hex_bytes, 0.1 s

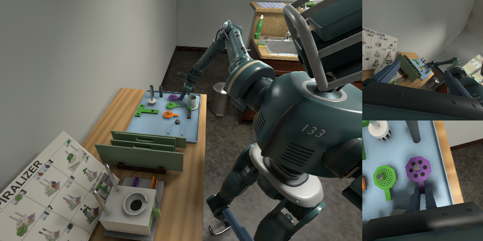R 11 696 1008, -40 91 4, 13 1 99, 13. L 23 292 74, -40 10 91, 82 -42 40, 110. Base. Camera 715, 1 66 75, 100 -1 0

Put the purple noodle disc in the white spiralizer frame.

7FA7FF7FE800800800FF3800800800800800800000800800800
